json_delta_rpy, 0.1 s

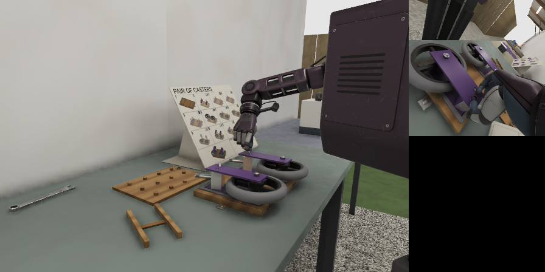R 499 -45 80, 0 0 -100, -71 71 0, 10, tips 14 23 91, 14 56 91, 5 36 62, -8 34 56, -18 33 50. Base. Camera -223 436 307, 89 -41 -21, -41 -91 1

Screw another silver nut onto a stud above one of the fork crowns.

{"arm": {"grip": 0.11, "thumb": {"thumb_x": 0.0, "thumb_y": 3.3, "thumb_z": -0.1}, "index": {"index_x": 0.3, "index_y": -2.4, "index_z": 0.1}}}
